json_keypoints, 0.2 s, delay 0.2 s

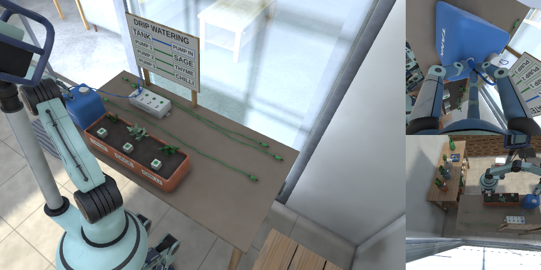R 268 565 981, 54 -18 -82, 78 -28 57, 13, tips 0 -20 147, 10 7 147, -9 6 147. Base. Camera -181 -505 1855, 53 35 -77, 55 -83 0
{"arm": {"points": [203.2, 586.5, 1080.2, 254.9, 569.4, 972.0, 280.4, 560.2, 990.6], "thumb": [0.0, -20.1, 147.0], "index": [10.2, 6.6, 147.4], "middle": [-9.2, 6.1, 147.1]}, "base": [0.0, 0.0, 0.000]}

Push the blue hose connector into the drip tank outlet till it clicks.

{"arm": {"points": [204.7, 587.0, 1075.9, 247.6, 572.1, 961.9, 288.4, 557.7, 991.1], "thumb": [0.0, -23.1, 147.0], "index": [23.6, 13.9, 146.1], "middle": [-23.3, 13.8, 145.7]}, "base": [-0.1, -0.2, 0.000]}
